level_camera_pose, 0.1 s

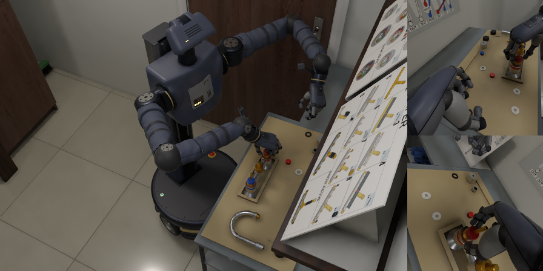R 156 1456 1088, -1 100 0, 99 1 13, 36, tips 15 21 124, 23 72 125, 6 72 125, -10 41 66, -21 39 59. L 317 1416 1245, -48 87 -13, -26 0 96, 25, tips 16 -19 106, 16 -75 108, 6 -43 74, -10 -40 66, -21 -39 59. Base. Camera 1556, -5 77 63, 100 7 0
R539864522499600500599501513036t500500500i500500500m500500500r500500500l500500500 L579854561452587487474500596025t500500500i500500500m500500500r500500500l500500500 B500500500

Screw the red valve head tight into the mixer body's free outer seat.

R539864522500600500590500543036t500499500r500499500 Lm500500499r500500499
